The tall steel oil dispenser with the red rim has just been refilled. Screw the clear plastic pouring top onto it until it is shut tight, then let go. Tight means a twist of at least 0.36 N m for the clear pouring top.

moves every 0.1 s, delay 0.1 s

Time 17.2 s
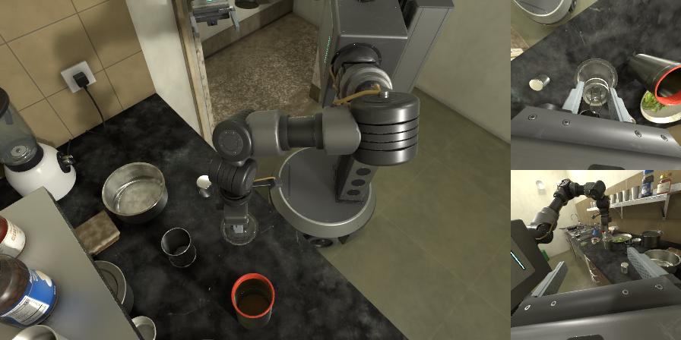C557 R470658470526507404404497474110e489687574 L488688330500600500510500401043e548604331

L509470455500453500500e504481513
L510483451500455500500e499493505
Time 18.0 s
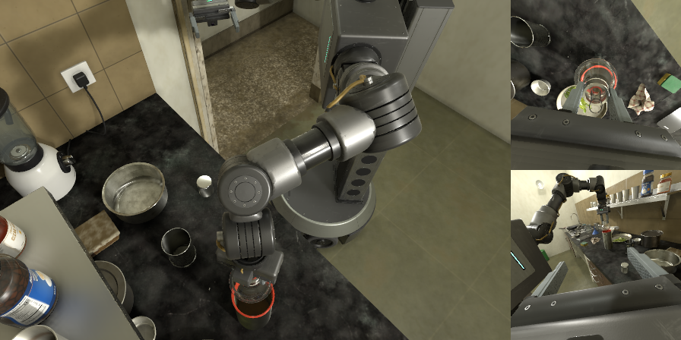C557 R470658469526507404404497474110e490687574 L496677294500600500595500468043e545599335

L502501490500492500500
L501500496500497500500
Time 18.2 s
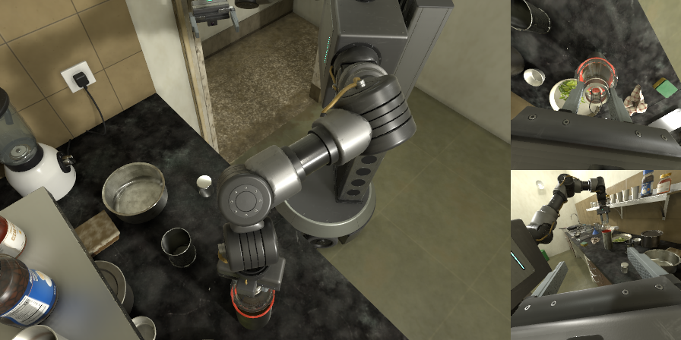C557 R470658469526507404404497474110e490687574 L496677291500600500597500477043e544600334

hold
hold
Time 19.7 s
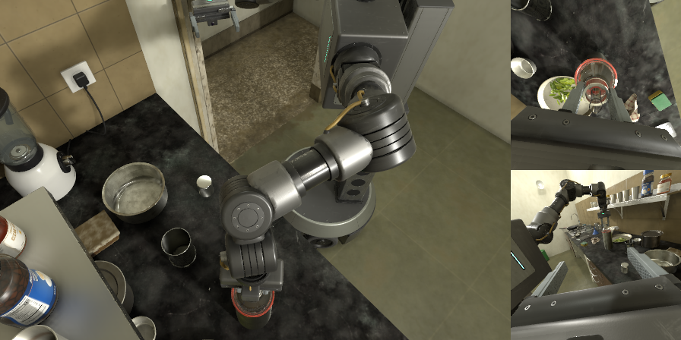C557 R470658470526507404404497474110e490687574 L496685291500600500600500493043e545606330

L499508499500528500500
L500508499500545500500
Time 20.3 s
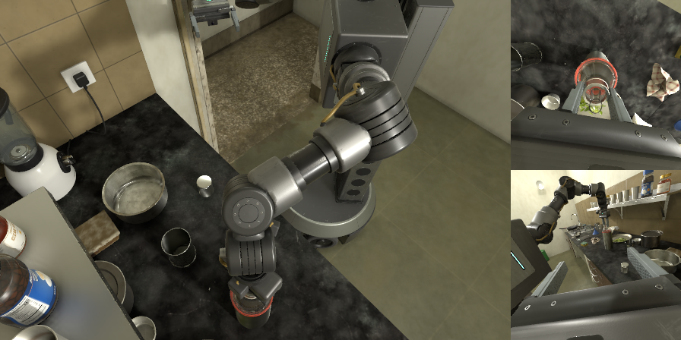C557 R470658470526507404404497474110e490687574 L496685291499600500568500427043e544602333

L501508499500565499500
R499501496 L501508499500565499500
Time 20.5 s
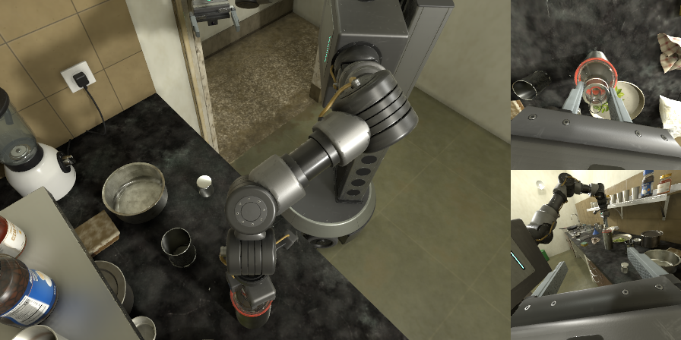C557 R470658470526507404404497474110e490687574 L496685291499600500531500405043e543599335

R500504493501501500500 L502508499499565499500
R502510486502502500500 L502508499499565499500
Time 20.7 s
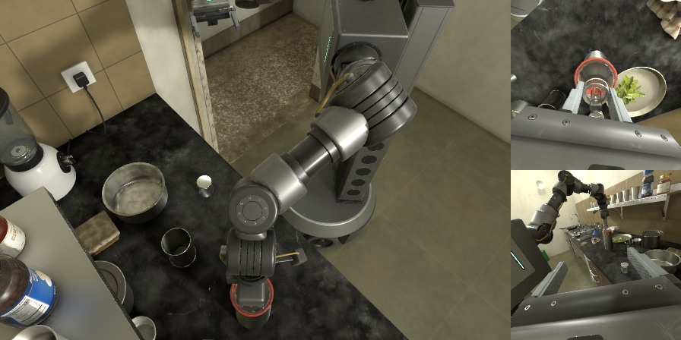C557 R470658470526507404404497474110e490687574 L496685291499600500487500401043e542597337

R505517478502503500500 L502508499499565499500e488490513
R508524468503504500500 L501508499499565499500
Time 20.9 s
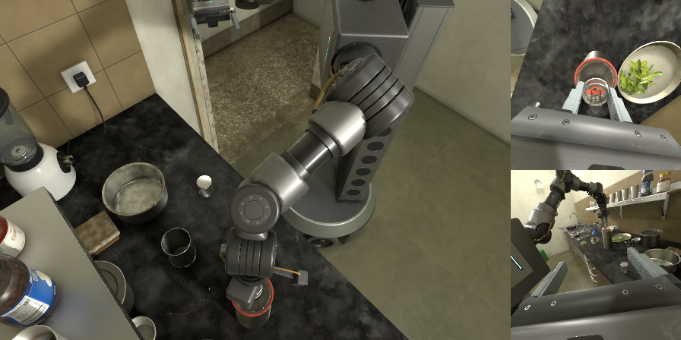C557 R470659468525508403403498475110e489688573 L496685291499600500447500415043e540595339

R509531459504506500500 L501508499499564499500
R510535454505507500500 L502508499499564499500
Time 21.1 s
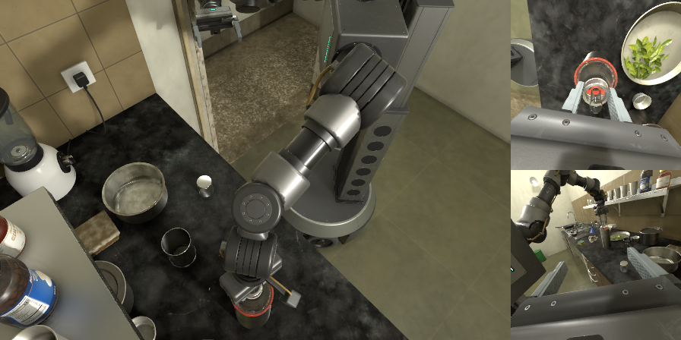C557 R472664462523509403403498477110e490691570 L496685291499600500416500446043e537593342

R511537452505507499500 L502508499500564500500
R511538451505508500500 L502508500500564500500
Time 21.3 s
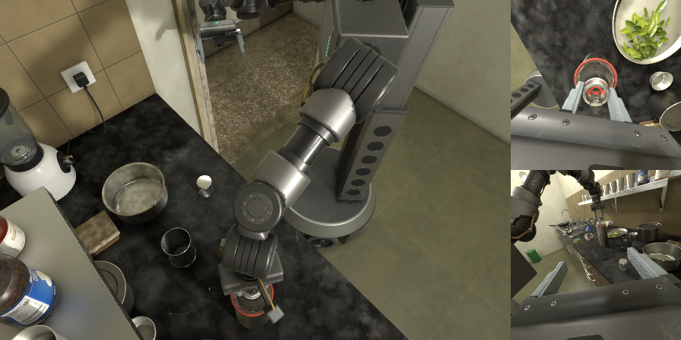C557 R474671453518513402402499482110e490695565 L496685291500600500401500487043e535592344

R512539450504508500500 L502508499500565499500
R511538450504508500500 L502508499500565499500
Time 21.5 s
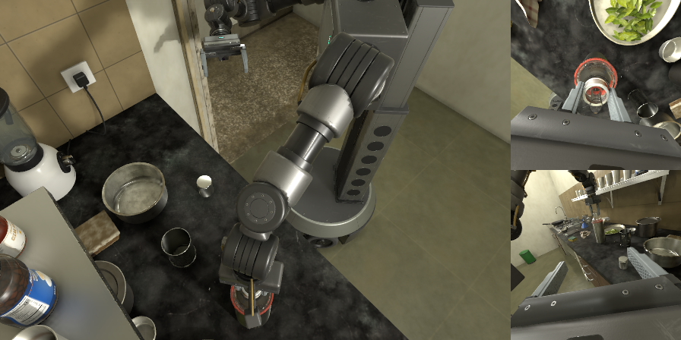C557 R476678444513516402401500486110e490699559 L496685291499600500405499530043e533591346

R511538451504508499500 L502508499500565499500
R509537452503508500500 L502508499500565499500
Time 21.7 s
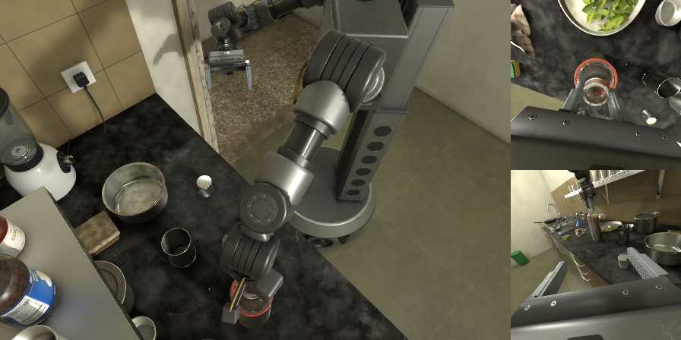C557 R478685434508518402400500492110e492704552 L496686291499600500426499567043e531591347

R508535453503508500500 L502508499500565499500e480504508
R505533455503508500500 L502508499500564499500
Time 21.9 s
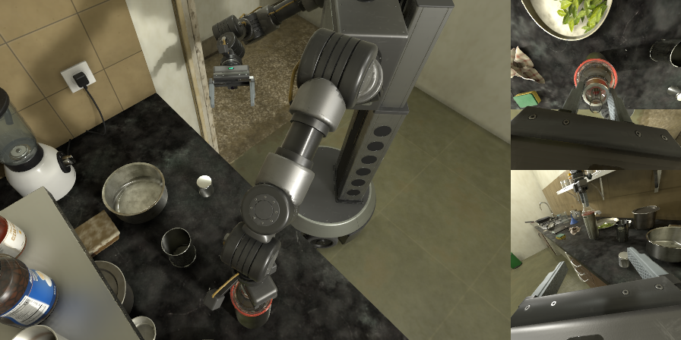C557 R480693425503520402400500497110e494709544 L496686291499600500462500593043e528590349

R503531456502508500500e518520463 L502508499499564499500
R502530458502507500500e519519464 L502508499499564499500
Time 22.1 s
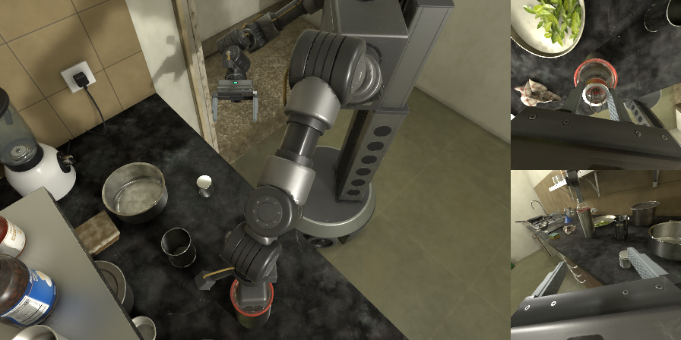C557 R482699416498522402400500502110e497713537 L496686291499600500505500600043e525591350

R503527461502507500500 L502508498499563499500
R501522468501506500500 L502508498499553499500
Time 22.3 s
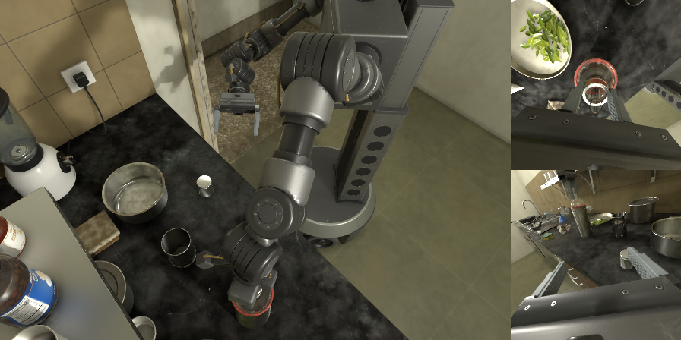C557 R482705408494523403400500506110e501717530 L496686291499600500547500588043e522592352

R501517475501504500500 L501507498499541499500
R500511484501503500500 L501504499500524499500
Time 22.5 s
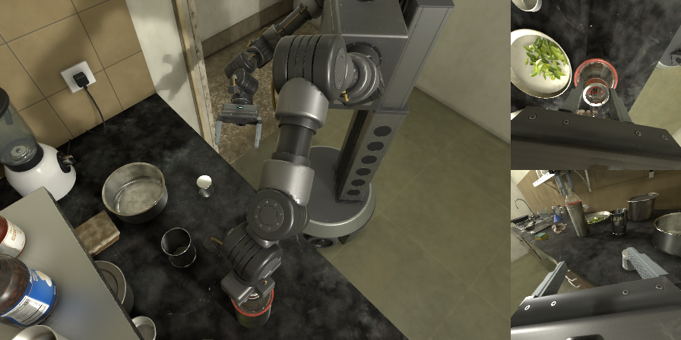C557 R483710401490524403401500511110e504719524 L496686291499600500577501564043e519593352

R500506491 L501501499500510499514
R499503496500501500500 L502500499
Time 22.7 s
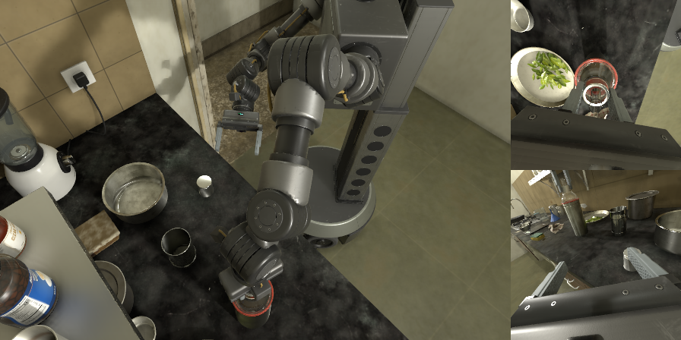C557 R483712398488524404401500512110e505720521 L496686291500600500587500549043e518594353

hold
hold
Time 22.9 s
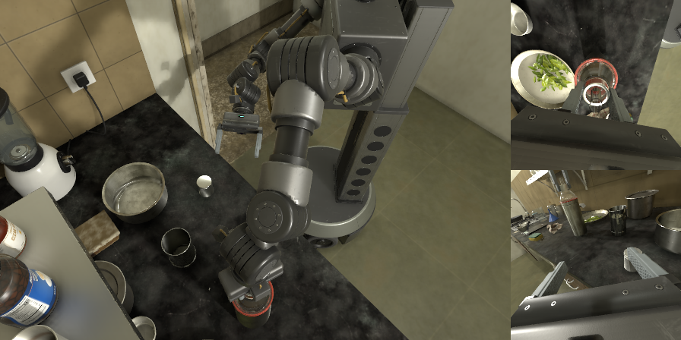C557 R483713397487524404401500513110e505720520 L496686291500600500588500547051e518594353

L500499500500499500500
L500499500500488500500
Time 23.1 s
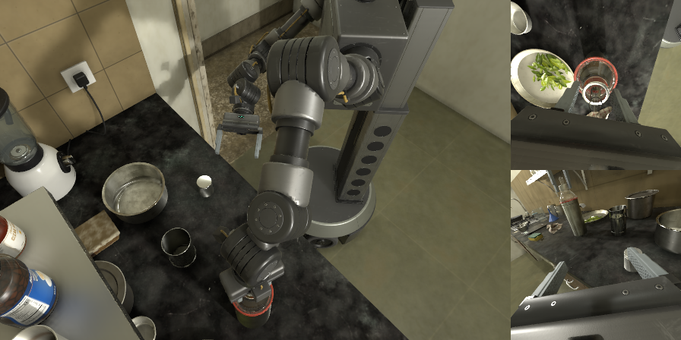C557 R483713397487524404401500513110e505720520 L496686291500600500588500548057e518594353

L500499501500474500500
L500500501500459500500
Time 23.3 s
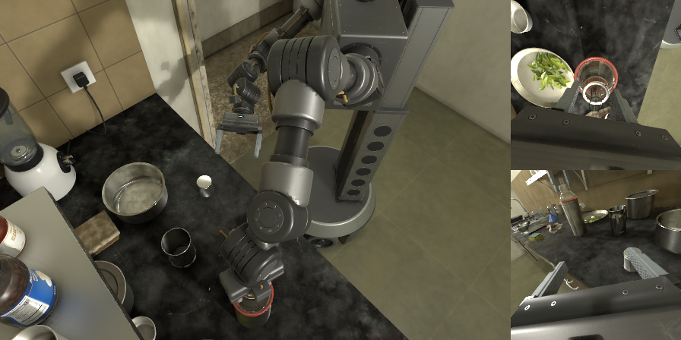C557 R483713397487524404401500513110e505720521 L496686291500600500585500552057e518594353

L500500501500448500500
L500499500500442500500
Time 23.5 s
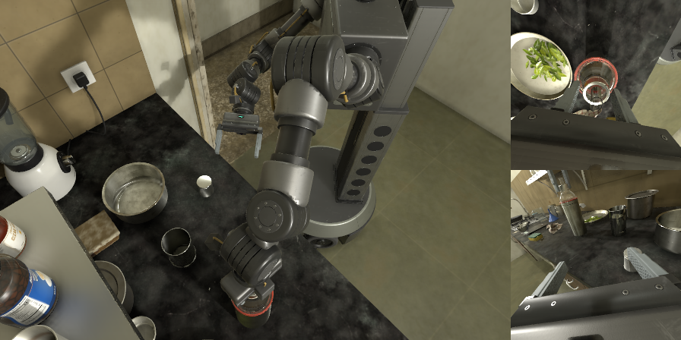C557 R483713397487524404401500513110e505720521 L496686291500600500569500572057e520593352

L500499500500440500500
L500500500500440500500
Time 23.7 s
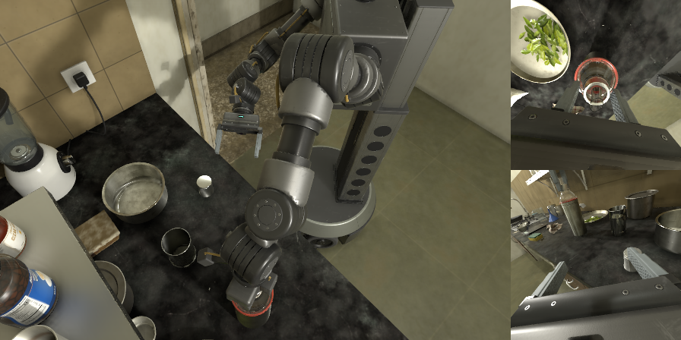C557 R483713397487524404401500513110e505720521 L496686291500600500536500593057e523591351

L500500501500440500500
L500500501500441500500
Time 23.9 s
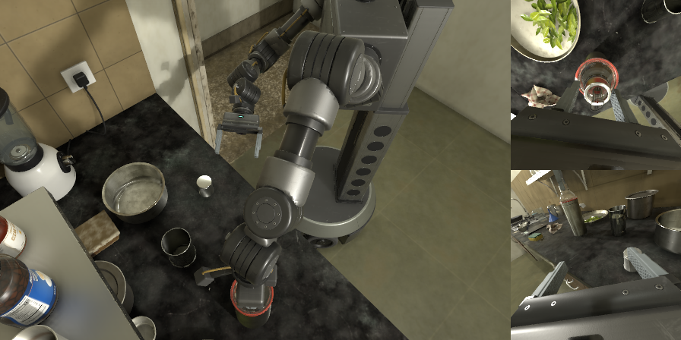C557 R483713397487524404401500513110e505720521 L496686291500600500495499600057e526591350

L500500500500440499500e509500495
L500500500500441499500
